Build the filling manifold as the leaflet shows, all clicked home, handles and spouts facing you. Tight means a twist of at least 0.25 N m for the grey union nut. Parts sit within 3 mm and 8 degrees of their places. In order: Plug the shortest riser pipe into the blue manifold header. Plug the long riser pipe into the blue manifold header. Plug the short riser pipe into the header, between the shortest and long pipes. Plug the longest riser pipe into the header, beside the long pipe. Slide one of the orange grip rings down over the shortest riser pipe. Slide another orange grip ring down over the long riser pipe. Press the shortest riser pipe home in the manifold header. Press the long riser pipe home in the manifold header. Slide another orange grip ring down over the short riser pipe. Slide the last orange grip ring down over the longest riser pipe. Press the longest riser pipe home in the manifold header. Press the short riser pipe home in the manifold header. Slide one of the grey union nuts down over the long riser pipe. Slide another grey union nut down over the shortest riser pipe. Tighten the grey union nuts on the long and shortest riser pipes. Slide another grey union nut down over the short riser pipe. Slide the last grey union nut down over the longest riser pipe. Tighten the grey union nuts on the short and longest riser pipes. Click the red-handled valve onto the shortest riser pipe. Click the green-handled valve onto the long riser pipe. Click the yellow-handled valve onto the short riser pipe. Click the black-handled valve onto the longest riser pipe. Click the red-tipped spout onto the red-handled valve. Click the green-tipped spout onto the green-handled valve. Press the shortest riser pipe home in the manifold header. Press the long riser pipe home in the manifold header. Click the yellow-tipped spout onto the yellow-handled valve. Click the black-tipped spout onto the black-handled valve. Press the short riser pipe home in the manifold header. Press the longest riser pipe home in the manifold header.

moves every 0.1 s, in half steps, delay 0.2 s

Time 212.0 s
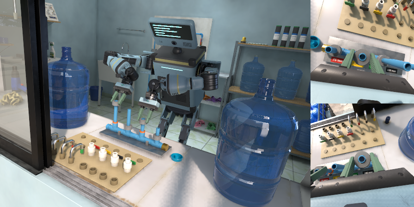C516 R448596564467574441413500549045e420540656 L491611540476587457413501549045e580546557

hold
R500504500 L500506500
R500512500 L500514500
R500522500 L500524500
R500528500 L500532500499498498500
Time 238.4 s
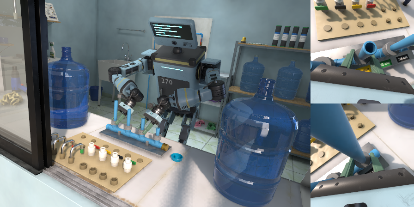C516 R448627565443575465447500585045e431567645 L490627541443575465448501585045e593558556

R499500498500428500500 L500500500500428500500
R501500497500406500500e427470578 L501500497500404500500e420538519
R503500496500400500500 L503502496500398500500
R505500497500398500500e447460572 L503500496497398499500e391528538
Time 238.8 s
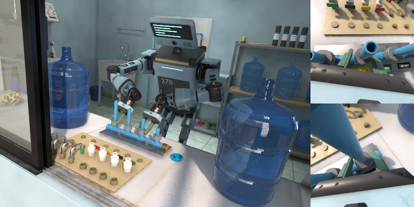C516 R448627564457575449424500565055e428566649 L491626541457575449424500565055e590561556

R506500499500412500500 L504500500499412498500
R504498500499434498460 L504500503500434500460
R504500498499482498460 L503502501500482500460
R498498496500534500460e510518488 L500500500497534499460e535488480
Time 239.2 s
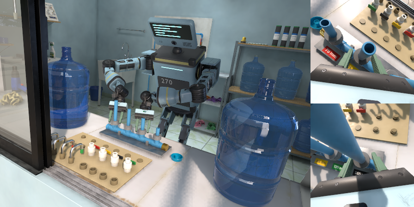C516 R449627564499574433400500501055e416558664 L491626540500574433400500501055e569567564

R494498496500572500490 L496498497498572501490
R493498499500592500490e541540443 L497498499500590500490e599472461
R493498499500598500490 L497498499500598500490
R494498501498598501500e568530418 L498498501500598500500e597462475
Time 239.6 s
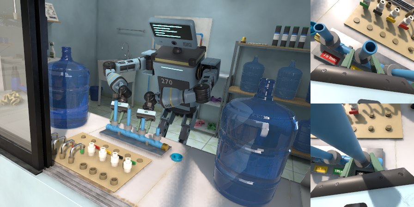C516 R449627564479575437405500531045e418560662 L491627540479574436405501531045e574566561

R496498502498588501500 L499498503501586502500
R496498502498572501510 L499496503501570502510
R498498501498526501500 L500496500501524502500
R501500497500470500500e474488520 L503498496500470500500e487512502
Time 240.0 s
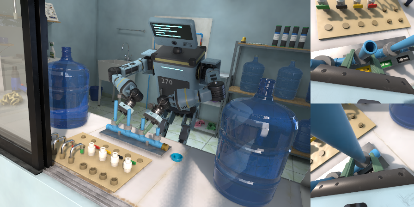C516 R448627565444575464446500584045e431567646 L490627541444575464447501585045e593559556

R499500498500430500500 L502502499500430500500
R501498497500408500500e429470577 L501500497500408500500e423538517
R504500495500400500500 L504500498500400500500
R505500497500398500500e446460575 L504498498497398499500e390528536
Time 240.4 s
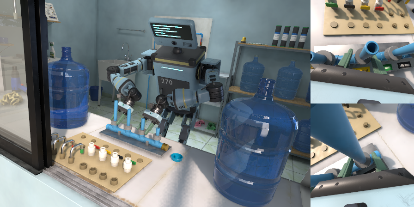C516 R448627565456575450425500566055e428566649 L491627540456575450425500566055e590561556

R506500499500412500500 L504502500497412499500
R504498500499430498460 L503500501500430500460
R502500499499476498460 L503500501500476500460
R498498496500530500460e508516489 L500500500499530498460e529488483
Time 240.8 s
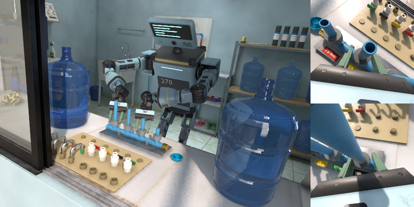C516 R449627564499575434400500502055e416558663 L491627540499574433400500502054e569568563

R494498496500570500490 L497500499500568500490
R493498499498592501490e539540444 L496500502500590500490e597472462
R493498499498600501490 L496498502500598500490
R494498501498600501500e568532418 L497498504500600500500e599464474
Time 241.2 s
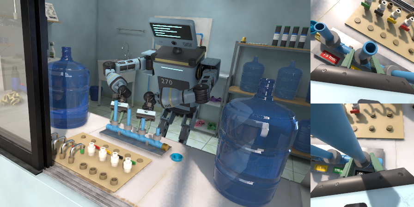C516 R449627564481575436404500529045e417561662 L491627540481574436404500529045e573567562

R496498502498590501500 L500498504500588500500
R496498502498574501510 L502498504500572500510e548460489
R498498501498530501500 L503498501500528500500
R499498498498476501500 L504498498500474500500
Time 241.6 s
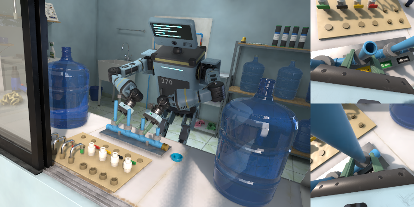C516 R448627565444575464446500584045e431568646 L490627541444575463446501584045e592560556

R499500498500434500500e443478551 L501500502500434500500
R500500496500410500500 L502500499500410500500e428536517
R504500495500400500500 L503500496498400501500
R505498497500398500500e443462577 L504498495497398499500e390530536
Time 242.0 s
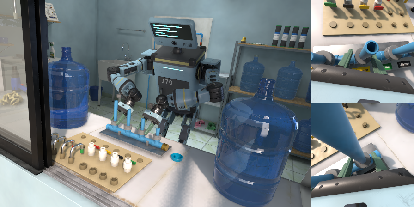C516 R448627564455575451426500568055e428567648 L491627541455575451426500567055e591561556

R506502499500410500500 L504502500499410498500
R506498499499426498500 L503498501499428498500
R504498498499452498500e489462510 L503500501499452498500
R499496498499480498500
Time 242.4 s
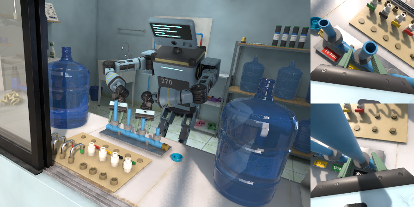C516 R449627564497575433400500503055e416559663 L491627540498574433400500503055e570568563

R502500499 L502500499
hold
R500500500500500500460 L500500500500500500460
R498502501501518502460 L497500499501518502460
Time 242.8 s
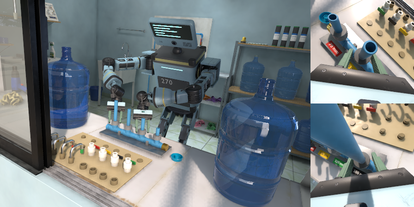C516 R449627564508574433401500488055e415554665 L492627540508574433401501489055e563570567

R498502501501546502460 L496498500501544502460e549484473
R494502501501570502490 L496498497499568503490
R492502502500588500490e537542450 L496498500499588503490e598472459
R492502502498598501490e553536428 L496498500501598502490
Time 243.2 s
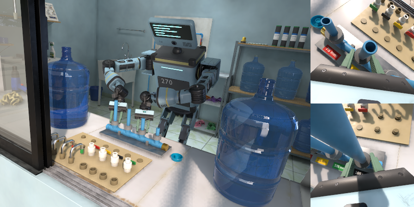C516 R449627564493575434401500511044e416558664 L491627540493574433401501511045e568568564

R495502503498600501500e568534418 L496496502501598502500
R497502504500590500500 L498496501501588502500
R497502504500574500500 L499496503501572502500
R499500503500536500511 L500496500501534502510
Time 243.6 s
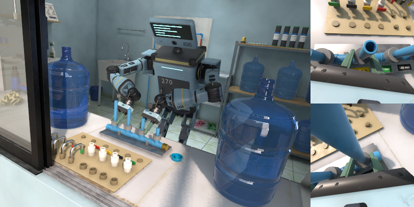C516 R448627565450574455433500574044e427566650 L490627541451575455433501575045e589562557

R502500499500480500500 L501496497501480502500e494506501
R501500497500436500500e446478548 L503496496501436502500
R501500497500412500500 L502502499501412502500
R503500496500400500500e432466582 L501500497500400500500e405536526
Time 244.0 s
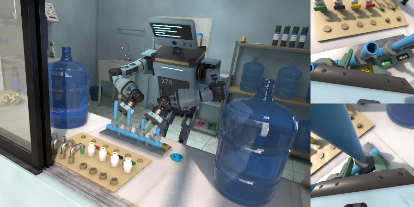C516 R448627565447575460440500580055e432569645 L491627540447575460440500580055e594559556

R503500496500398500500 L503500496500398500500
R504500498500408500500e458456558 L504500498499408498500
R507502501500424500500 L505504502499424498500
R504496500499450498500 L504500503500450500500e442508527
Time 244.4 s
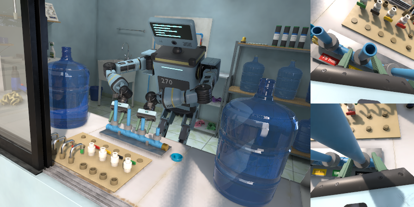C516 R448627564487575435402499519055e419562661 L491626540487574435402499519055e576567561

R499496498499480498500 L503498501500478500500
hold
hold
hold
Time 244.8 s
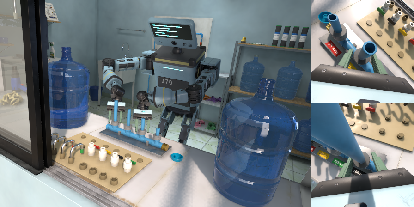C516 R449627564507574433401500489055e415555665 L492626540508574434401499488055e563569567

R500500500500500500460 L498502501499500498460
R500498500500502500460 L498502501499502498460
R498500501500514500460 L498502501500516500460
R496498500500528500490 L496500502500528500490
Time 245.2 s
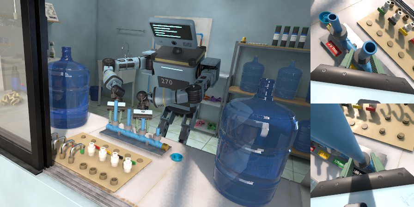C516 R450627564507574433401500489045e415555665 L492627540508574433401500488044e563570567

R496498500500526500490 L498500501500526500490
R496498500500516500490 L498500501500518500490
R496498500500512500500 L498500501500512500500
R496498500500512500500 L498500501500512500500
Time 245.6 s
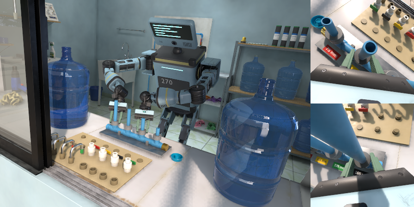C516 R449627564497574433400500505045e416559665 L491627540497574433400501505044e568569564

R496498500500514500500 L498500501500512500500
R496498500500516500500 L498500501500514500500
R496498500500522500500 L498500501500522500500e525488487
R496498500500532500500e512508480 L498500501500532500500
